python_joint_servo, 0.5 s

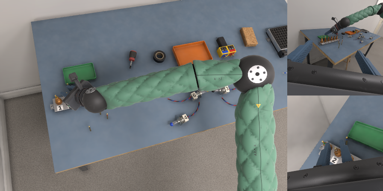R joints -51 135 43 106 -120 40 75, 918 -287 106, 75 5 -66, 7 -100 0, 24. L joints 49 46 -25 111 119 -54 140, 755 178 245, 19 -98 -7, -98 -18 -5, 110. Torso joints 448. Camera 524 -105 998, 15 -38 -91, -79 -61 12
right.servo_j([-0.897, 2.355, 0.755, 1.851, -2.100, 0.693, 1.310])
right.gripper.move(0.024)
left.servo_j([0.853, 0.807, -0.432, 1.929, 2.085, -0.950, 2.444])
left.gripper.move(0.110)
torso.move(0.448)

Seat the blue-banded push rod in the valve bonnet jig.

right.servo_j([-0.862, 2.296, 0.690, 1.752, -1.591, 0.402, 0.532])
left.servo_j([0.854, 0.806, -0.433, 1.927, 2.084, -0.950, 2.444])
